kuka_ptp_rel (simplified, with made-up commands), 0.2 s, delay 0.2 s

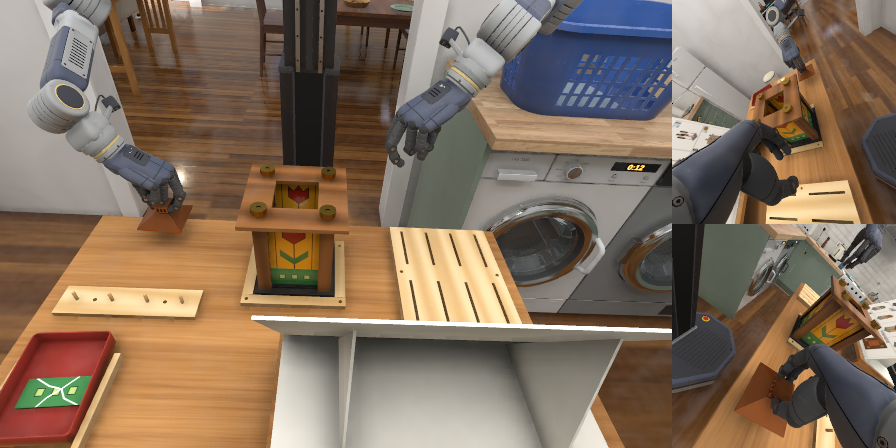R joints 82 54 -107 81 95 -68 -93, 365 -273 68, 0 0 -100, 1 100 0, 21, tips 15 28 124, 24 63 125, 6 64 125, -9 41 57, -21 41 52. L joints 81 67 -100 110 90 -61 -45, 379 202 217, 0 0 -100, -34 94 0, 31, tips 15 -24 124, 24 -70 125, 6 -70 125, -10 -41 66, -22 -39 60. Torso joints 756. Base. Camera 973 46 577, -74 4 -67, 0 100 6

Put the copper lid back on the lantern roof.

R: PTP_REL {A1 -0.49, A2 3.90, A3 3.75, A4 5.53, A5 2.15, A6 -2.64, A7 5.81}
R: GRIP(5.8)
L: PTP_REL {A1 0.06, A2 -0.21, A3 -0.28, A4 -0.15, A5 -0.20, A6 0.17, A7 -0.19}
SET_torso({t1 2.0})
